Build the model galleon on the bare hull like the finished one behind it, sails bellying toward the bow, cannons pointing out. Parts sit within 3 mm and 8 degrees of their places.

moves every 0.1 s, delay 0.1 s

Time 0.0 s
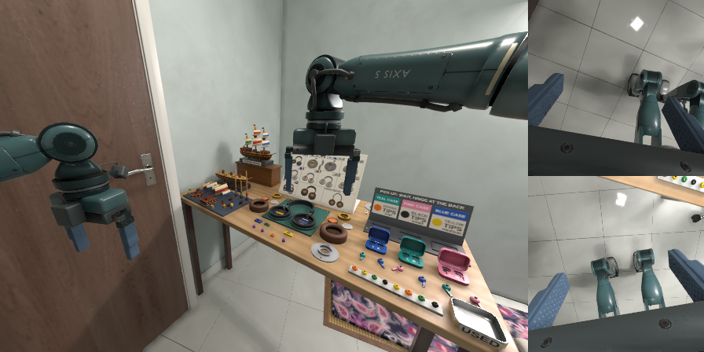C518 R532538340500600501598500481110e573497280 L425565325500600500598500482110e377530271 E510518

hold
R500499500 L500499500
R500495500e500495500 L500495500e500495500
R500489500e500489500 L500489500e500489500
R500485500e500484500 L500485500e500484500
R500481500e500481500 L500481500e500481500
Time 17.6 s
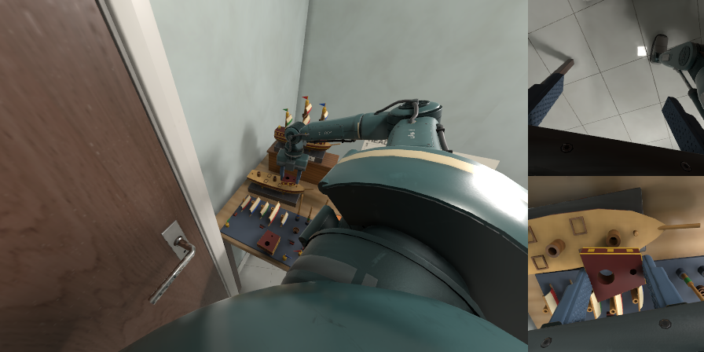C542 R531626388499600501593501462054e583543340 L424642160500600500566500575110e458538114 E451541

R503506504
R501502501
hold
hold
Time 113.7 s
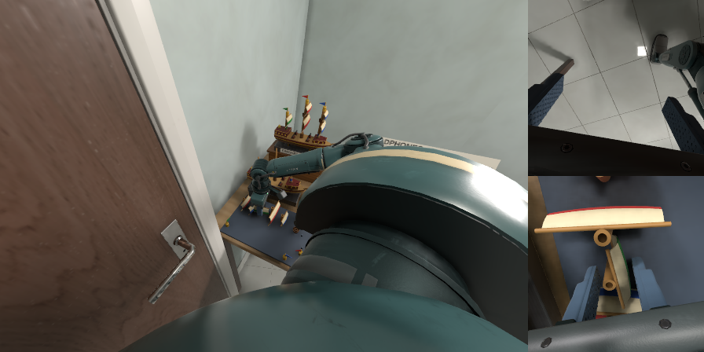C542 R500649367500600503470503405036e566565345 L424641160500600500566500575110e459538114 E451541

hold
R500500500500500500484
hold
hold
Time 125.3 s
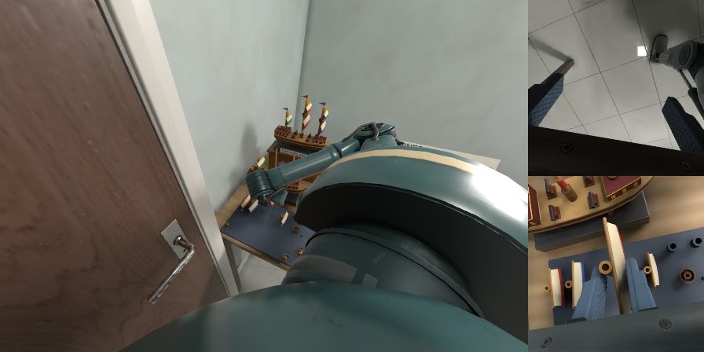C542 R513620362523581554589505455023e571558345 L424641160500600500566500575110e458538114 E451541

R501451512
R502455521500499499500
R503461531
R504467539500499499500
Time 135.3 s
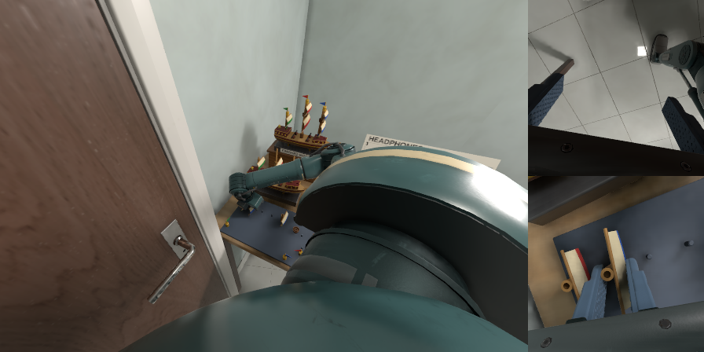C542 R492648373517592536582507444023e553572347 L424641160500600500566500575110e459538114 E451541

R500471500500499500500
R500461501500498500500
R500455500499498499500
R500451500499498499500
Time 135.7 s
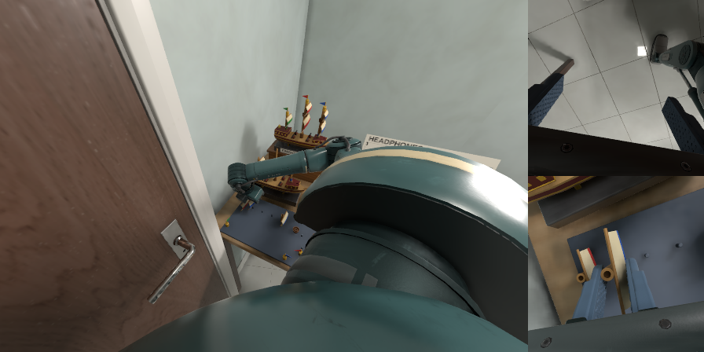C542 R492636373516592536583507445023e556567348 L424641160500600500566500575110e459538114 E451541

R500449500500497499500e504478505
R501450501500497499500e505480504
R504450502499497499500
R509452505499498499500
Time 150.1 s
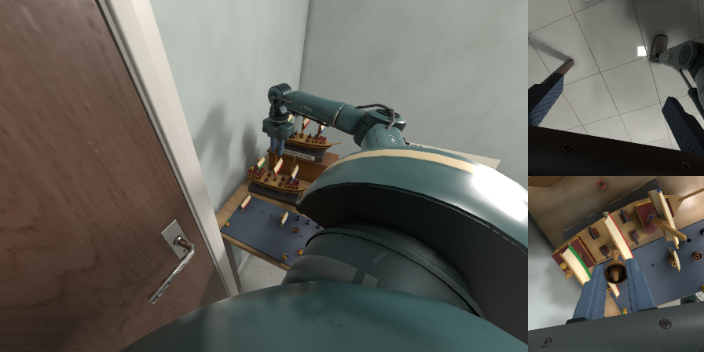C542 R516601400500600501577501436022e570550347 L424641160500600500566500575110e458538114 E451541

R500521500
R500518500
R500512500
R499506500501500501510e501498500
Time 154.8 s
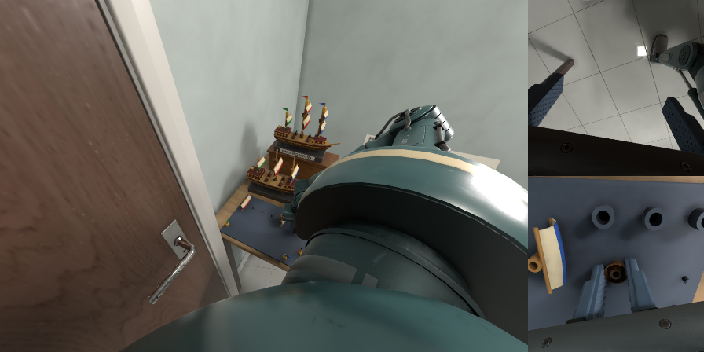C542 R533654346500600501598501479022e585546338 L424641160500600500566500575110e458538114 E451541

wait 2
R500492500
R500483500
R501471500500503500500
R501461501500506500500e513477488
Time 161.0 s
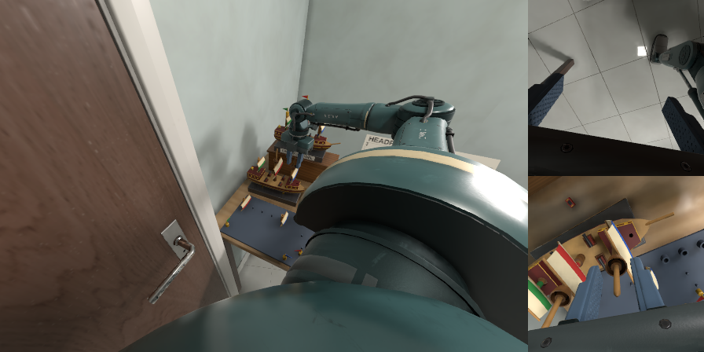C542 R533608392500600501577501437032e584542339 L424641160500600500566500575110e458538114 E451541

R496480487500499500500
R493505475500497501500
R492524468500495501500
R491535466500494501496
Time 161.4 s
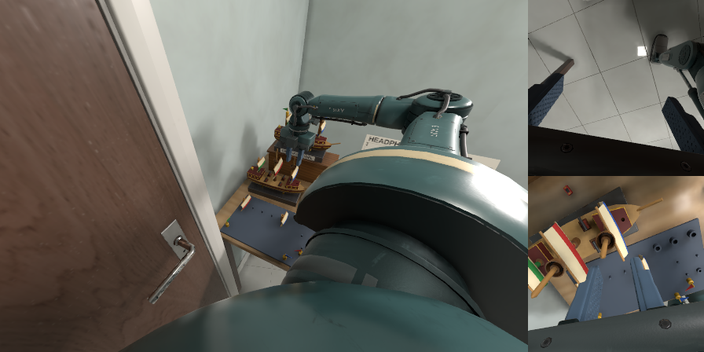C542 R531603385499600502579502439032e587538336 L424641160500600500566500575110e458538114 E451541

R490539466501494501500
R490538466501495501500
R490538466500495501500
R490539466500495501500
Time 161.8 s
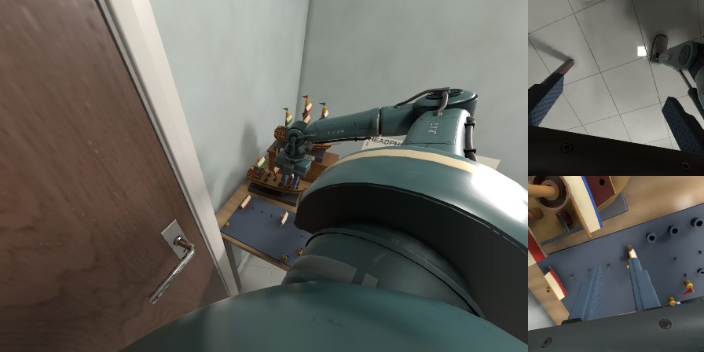C542 R526620370498600503584504446028e588537335 L424641160500600500566500575110e458538114 E451541

R491540470500495501500
R493541475500495500500
R496534486501496500500
R499525495
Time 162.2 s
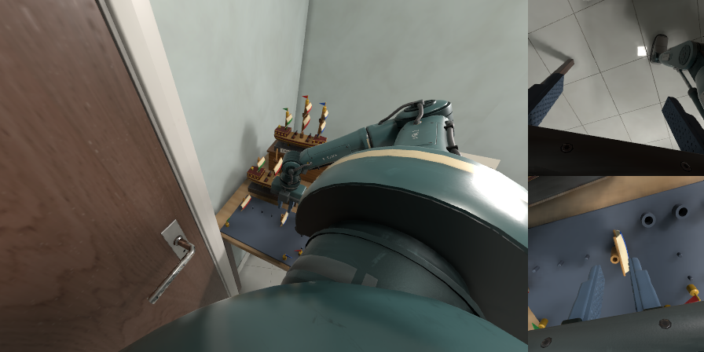C542 R522638358497600503588504453028e586542338 L424641160500600500566500575110e458538114 E451541

R500512501
R500503501
hold
R500500500
hold
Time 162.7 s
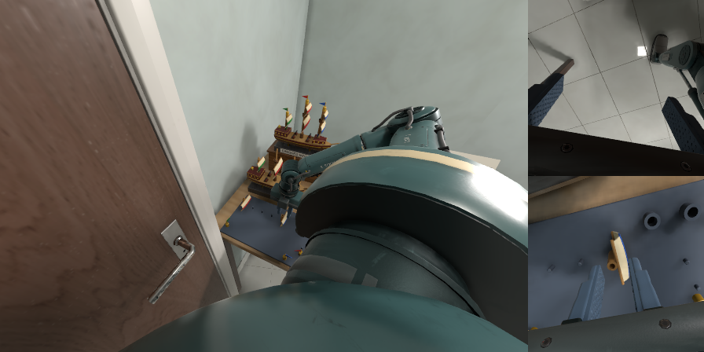C542 R522643358497600503589505454028e584546339 L424641160500600500566500575110e458538114 E451541

hold
hold
R501500501
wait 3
R500508500
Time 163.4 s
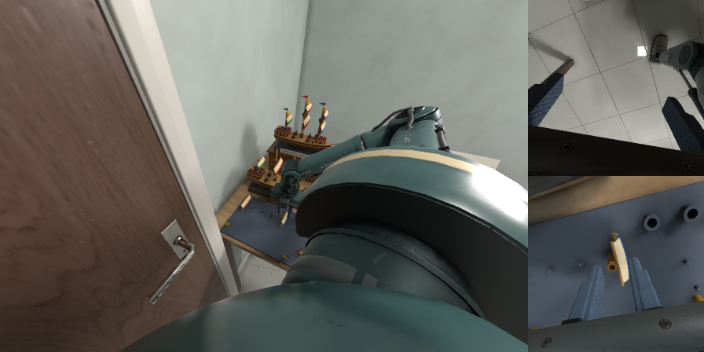C542 R523643358497600503589505454028e584546339 L424641160500600500566500575110e458538114 E451541

R500516500
R499518499
R500514499
R500510500
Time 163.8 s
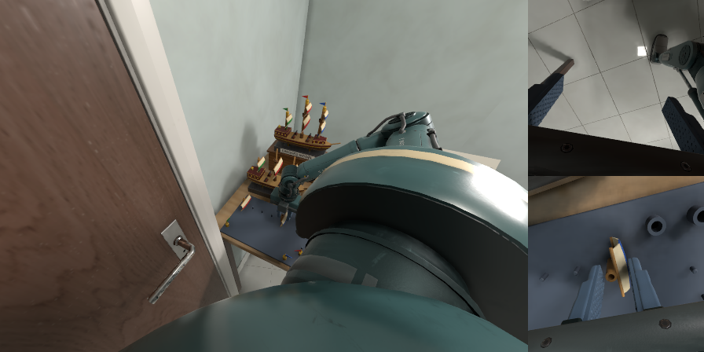C542 R522649358497600503589505454028e582549339 L424641160500600500566500575110e458538114 E451541

R500506500
hold
hold
R500500500500500500491
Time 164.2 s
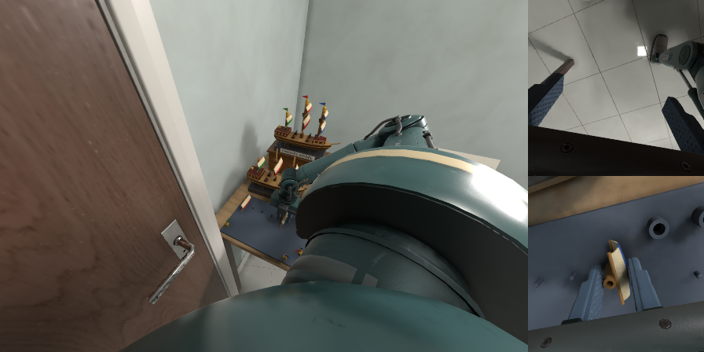C542 R522651358497600503589505454028e582551340 L424641160500600500566500575110e458538114 E451541

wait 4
R500500500500500500496
hold
hold
R500493500
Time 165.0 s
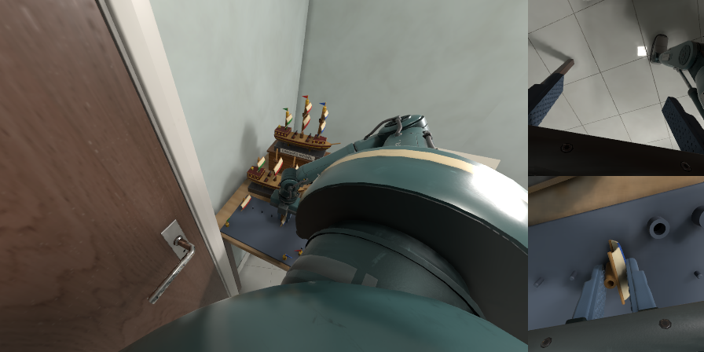C542 R522651358496600503589505454023e582551340 L424641160500600500566500575110e458538114 E451541

R500483500
R500471500
R500461500499499500500
R501455500
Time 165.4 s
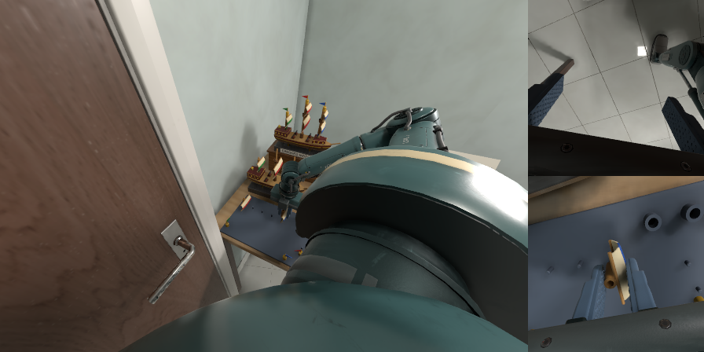C542 R522642358497600503589505454023e584547339 L424641160500600500566500575110e458538114 E451541

R500451500
R500449501500499499500e512483489
R501450502499499499500
R504451509499499499500
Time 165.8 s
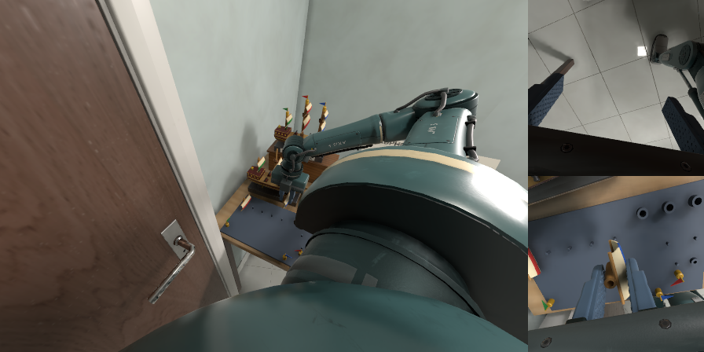C542 R523620358497600503589504455023e589536335 L424641160500600500566500575110e458538114 E451541

R507455518499499499500
R509462528499499499500
R511469536500499499500
R513474542500499499500
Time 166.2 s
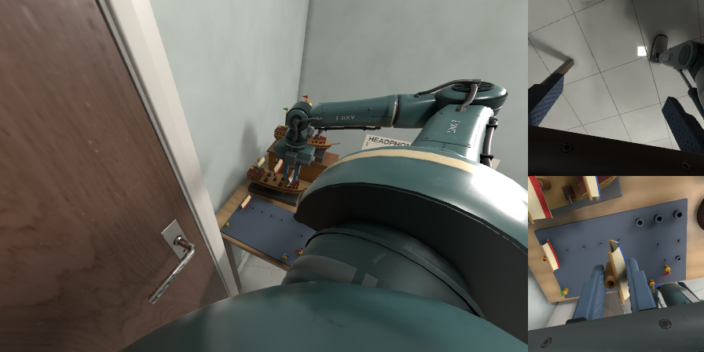C542 R526601367498600502590502457023e592533331 L424641161500600500566500575110e458538114 E451541

R514479544500499499500
R515480544500499499500
R514483540500499499500
R509494527
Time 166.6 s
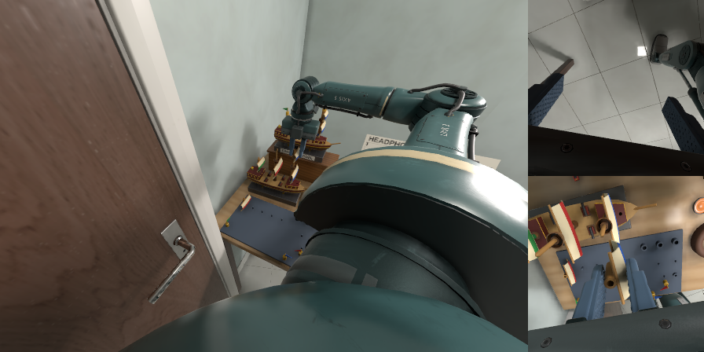C542 R533591386499600501591501458023e589536334 L424641160500600500566500575110e458538114 E451541

R504504513
R502505505
hold
hold
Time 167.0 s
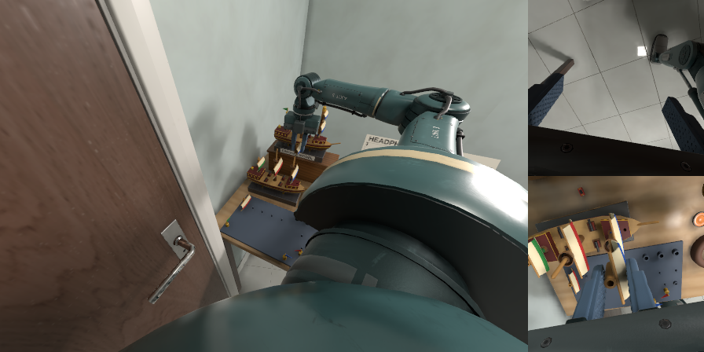C542 R535591392500600501591501458023e586539337 L424641160500600500566500575110e458538114 E451541

R500500500
hold
R500502501
R500503501
R500505501
R500505500
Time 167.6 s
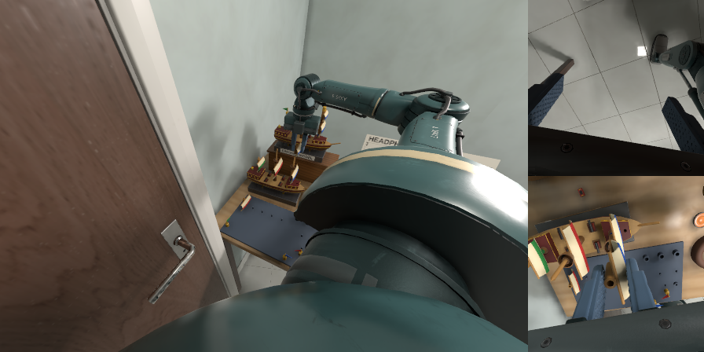C542 R535592392500600501591501458023e586539337 L424641160500600500566500575110e458538114 E451541

R500505500
R500505500
R500506500
R500506500
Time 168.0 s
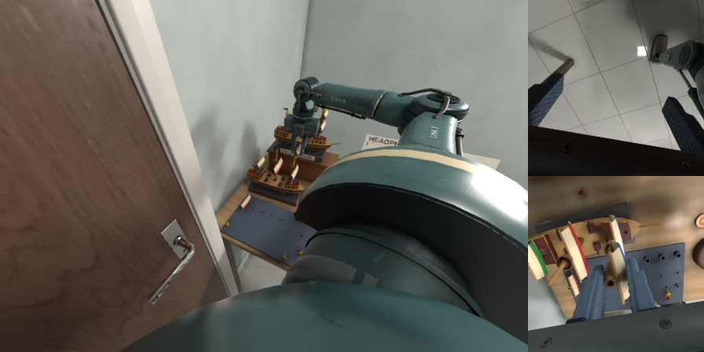C542 R535594392500600501591501458023e586539337 L424641160500600500566500575110e458538114 E451541

R499505500
R499505500
R500505500
R500504500
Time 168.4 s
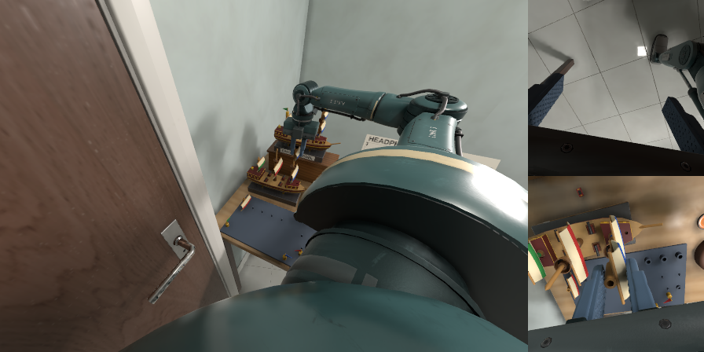C542 R534597392500600501591501458023e586539337 L424641160500600500566500575110e458538114 E451541

R500503500
hold
hold
hold
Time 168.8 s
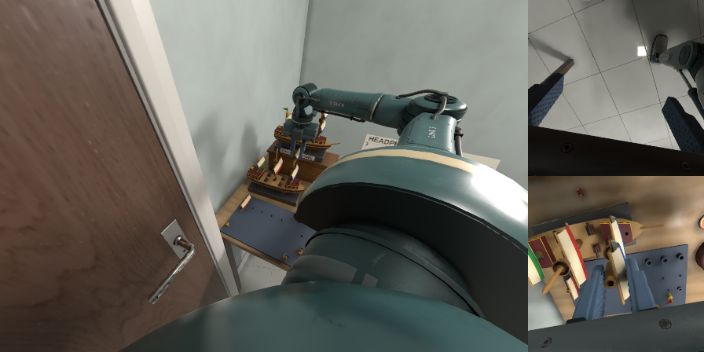C542 R534598392500600501591501458023e586539337 L424641160500600500566500575110e458538114 E451541

R500508499
R500516500
R500520500
R500518500
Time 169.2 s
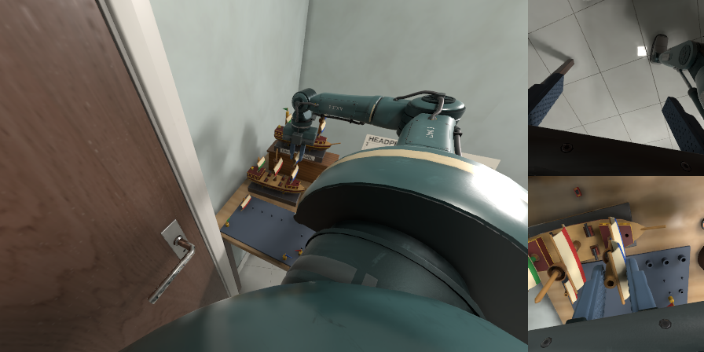C542 R534602392500600501591501458023e586540337 L424641160500600500566500575110e458538114 E451541

R500513500
R500506500501500500510
R500502500500500500508
R500501500
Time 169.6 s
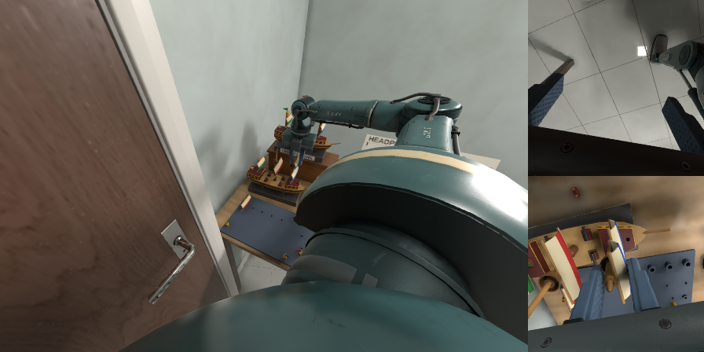C542 R534607392500600501591501458031e586540338 L424641160500600500566500575110e458538114 E451541

hold
hold
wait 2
R500491500
R499481500
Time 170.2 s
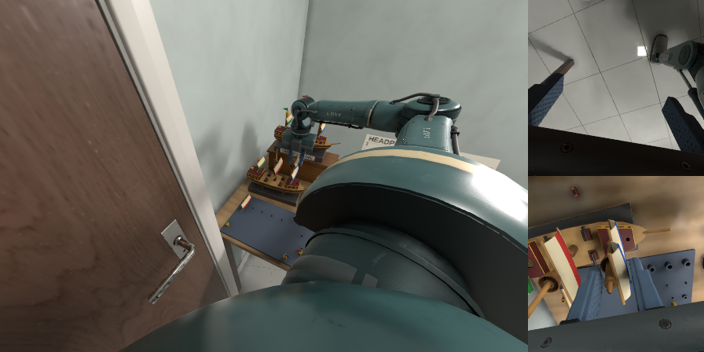C542 R534607392500600501591501458031e585541338 L424641160500600500566500575110e458538114 E451541

R498468500
R494462498
R478479493
R461505489501501501500
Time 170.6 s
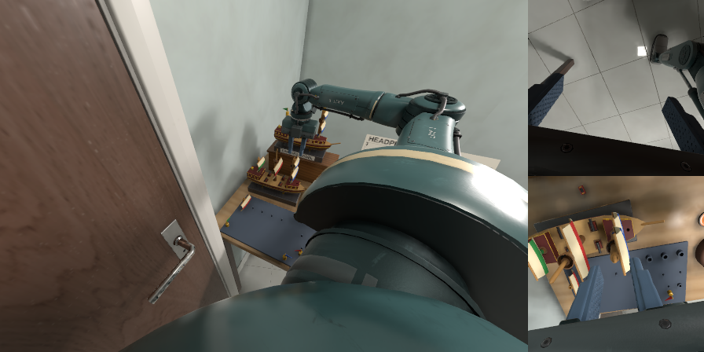C542 R532594391499600501591501458031e586540337 L424641161500600500566500575110e458538114 E451541

R454522488
R454527488500501501505
R454529487500501501500
R455529487500501501500
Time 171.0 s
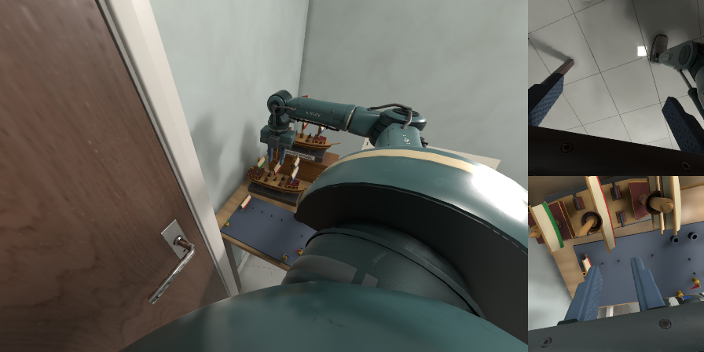C542 R512603386498600502590502457036e577548343 L424641160500600500566500575110e458538114 E451541

R454530487500501501500e470522511
R456529488
R458532488501501501500
R462537489
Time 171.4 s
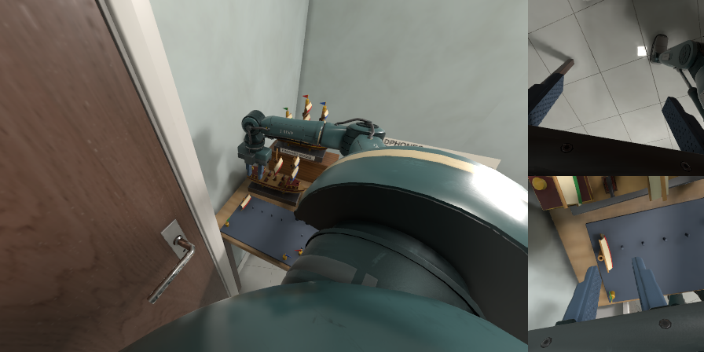C542 R492616381497600502589503455036e564558348 L424641160500600500566500575110e459537114 E451541

R476544493500501501500
R489547498500501502500
R497541499
R500529500
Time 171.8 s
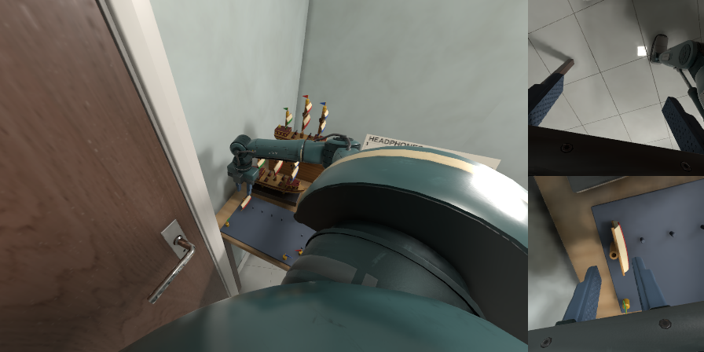C542 R483635378496600502589505454036e554568348 L424641160500600500566500575110e459537114 E451541

R501514500
R501504500501500500500
hold
hold
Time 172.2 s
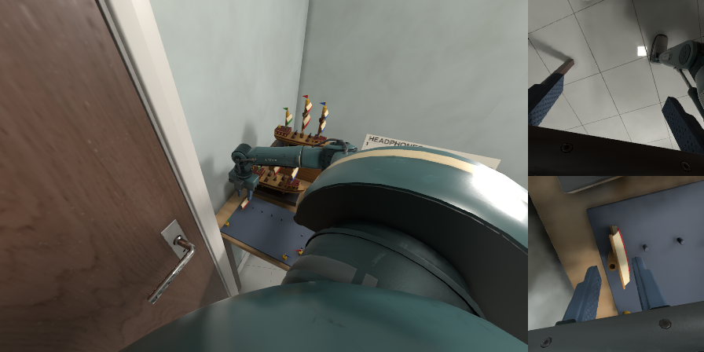C542 R483641378495600503589505454036e553571347 L424641160500600500566500575110e459537114 E451541

R500509500
R499517500
R499519500
R500516500
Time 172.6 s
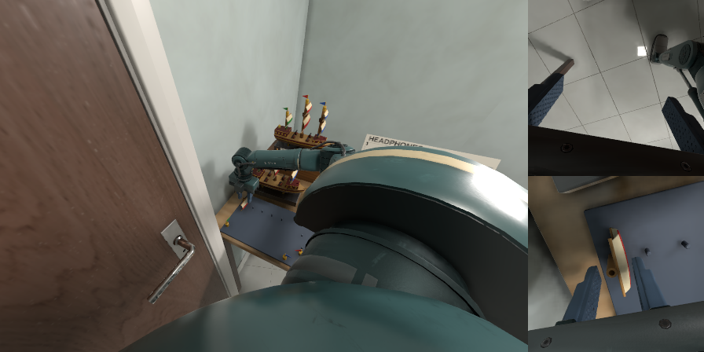C542 R482646378495600503589505454036e552573347 L424641160500600500566500575110e459537114 E451541

R500511500
R500506500
R500502500
R500501500
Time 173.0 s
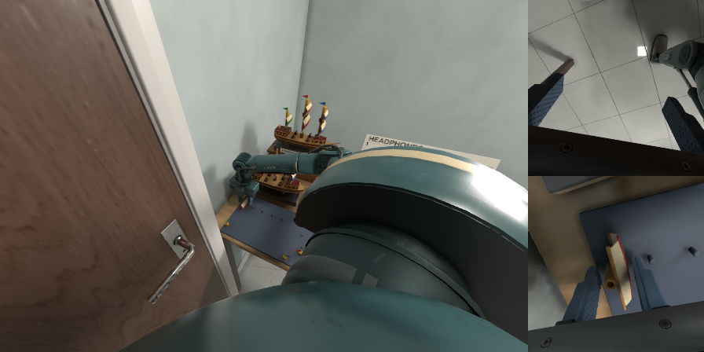C542 R482650378495600503589505454036e550575346 L424641160500600500566500575110e459537114 E451541

R500500500500500500484
R500500500
hold
hold
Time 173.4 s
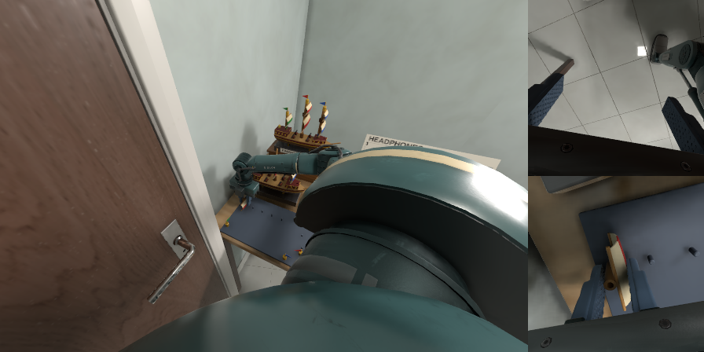C542 R482650378496600503589505454023e550575346 L424641160500600500566500575110e459537114 E451541

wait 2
R500493500500500500496
R500484500
R500472500
R500461500
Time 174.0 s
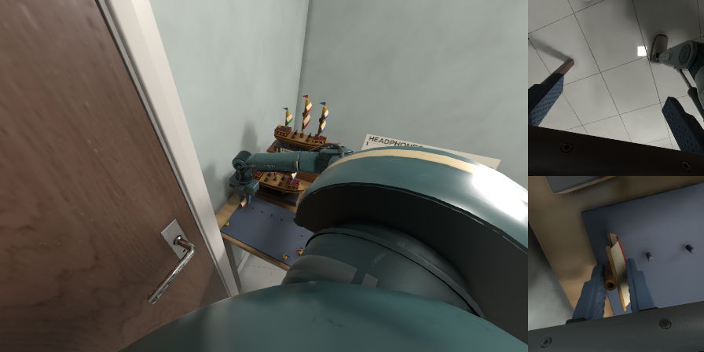C542 R482647378495600503589505454023e551573347 L424641160500600500566500575110e459537114 E451541

R501453500499499499500
R501451500
R502450501
R506451504500499499500
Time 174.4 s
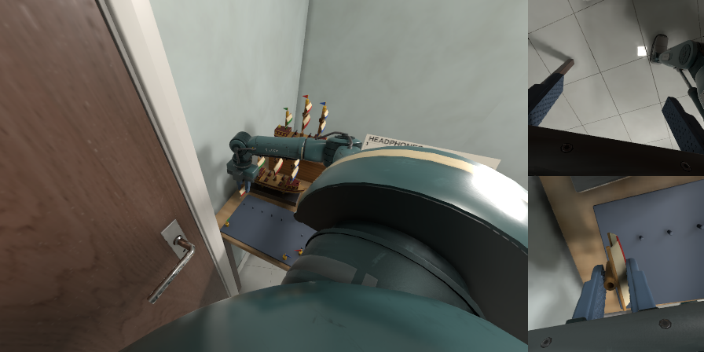C542 R483627378496600502589505455023e554566349 L424641160500600500566500575110e459537114 E451541

R512453508
R519456512499499499500
R526460516
R531465519
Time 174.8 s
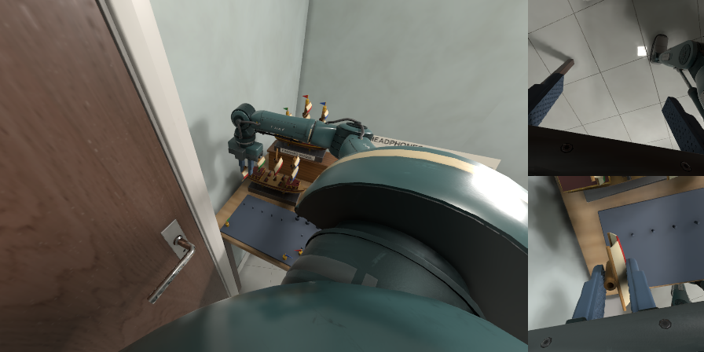C542 R488606381497600502590504456023e558558350 L424641160500600500566500575110e459537114 E451541

R533468520500499499500
R534469521
R533469521500499499500
R533471521499499499500
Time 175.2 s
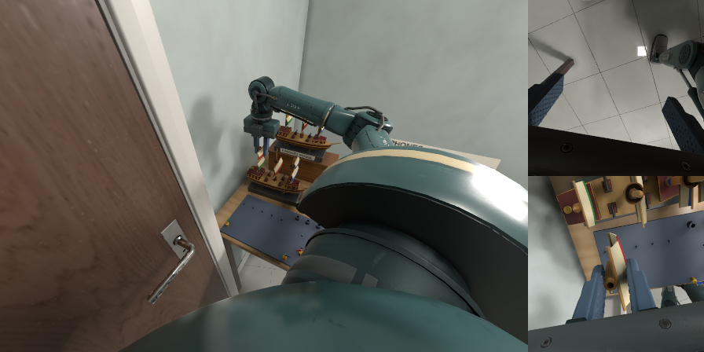C542 R503591390498600502590503457023e565552349 L424641160500600500566500575110e459537114 E451541

R532479520
R527489517500499499500
R516504510
R505515503
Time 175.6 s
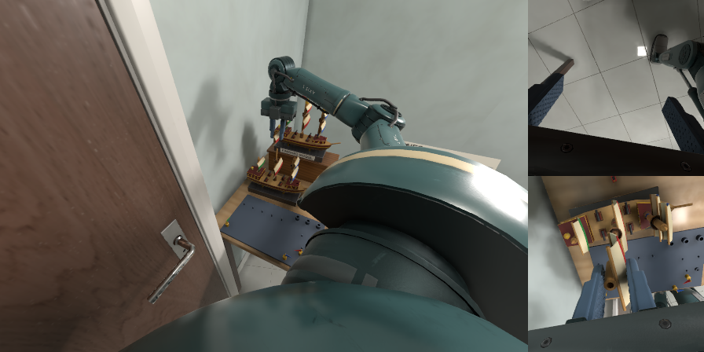C542 R517581398498600501591502458023e569548348 L424641160500600500566500575110e458537114 E451541

R500513500
hold
hold
hold
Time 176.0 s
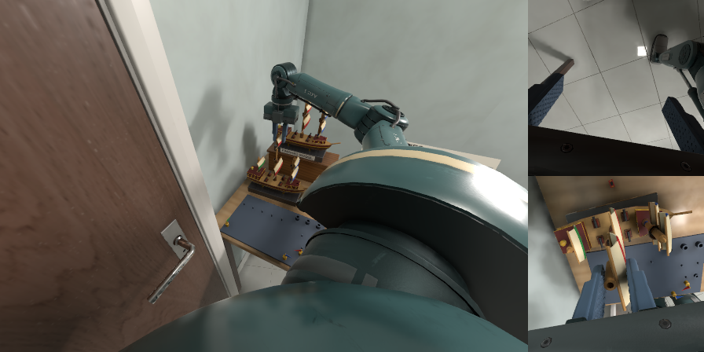C542 R518586399499600501591501459023e570548347 L424641160500600500566500575110e459537114 E451541

R500501500500500499500
R500502500
R499504500
R500505500
R500505500
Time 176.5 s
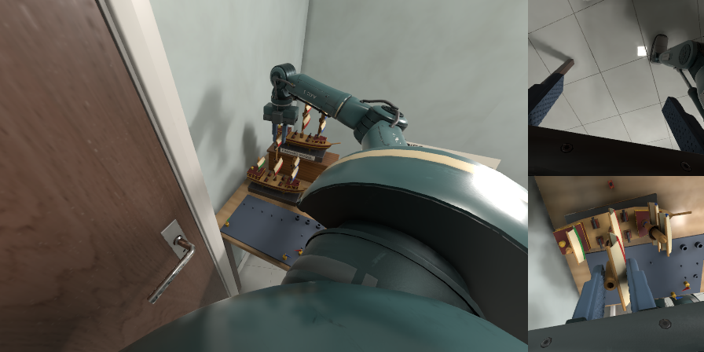C542 R518587399500600501591500459023e570549347 L424641160500600500566500575110e459537114 E451541

R500505500
R500505500
R500505501
R500505500
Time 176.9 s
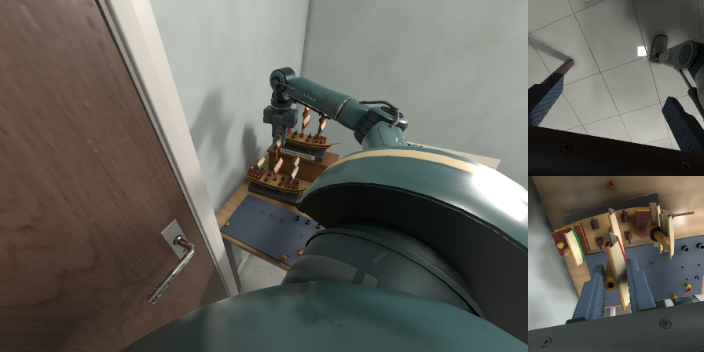C542 R518589399500600501591500459023e570549347 L424641160500600500566500575110e459537114 E451541

R500506500
R500505500
R500505500
R500504500
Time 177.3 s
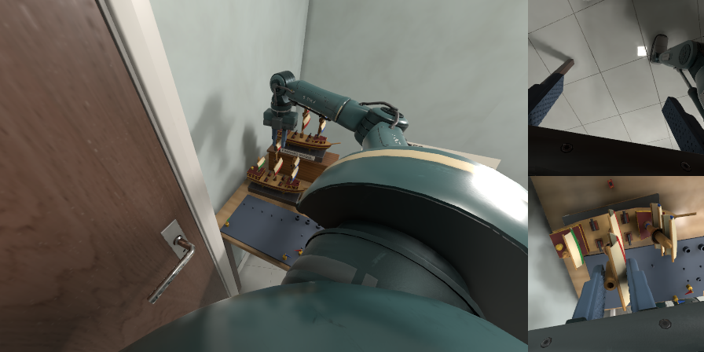C542 R518591399500600501591500459023e570549347 L424641160500600500566500575110e459537114 E451541

hold
hold
hold
R500509500
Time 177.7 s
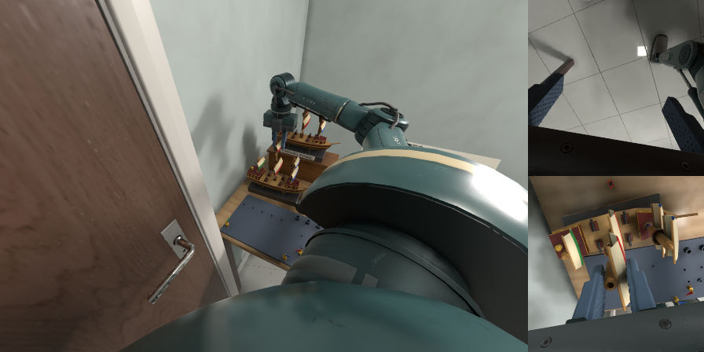C542 R518592399500600501591501459023e571549347 L424641160500600500566500575110e459537114 E451541

R499519500
R499523500
R500522500
R500515500
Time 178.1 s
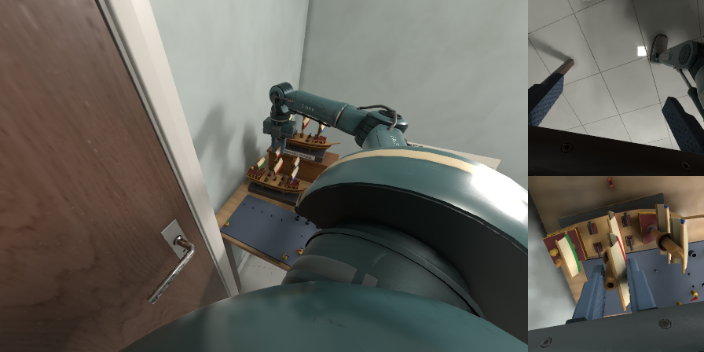C542 R517600399500600501591500459023e571551346 L424641160500600500566500575110e459537114 E451541

R500507500500500500510
R500503500500500500508
hold
hold
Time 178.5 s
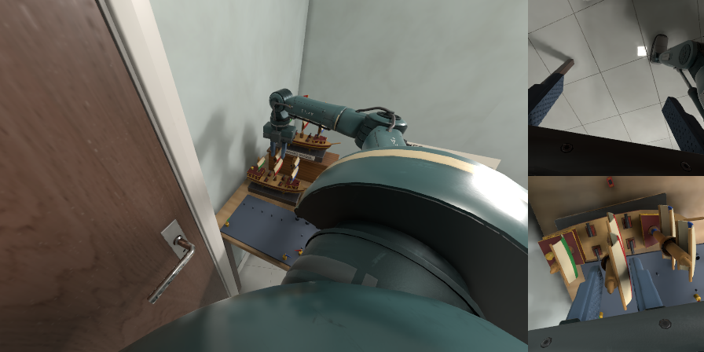C542 R517604399500600501591500459031e571552346 L424641160500600500566500575110e459537114 E451541

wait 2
R500492500
R500483500
R500471500
R497465498498500501500
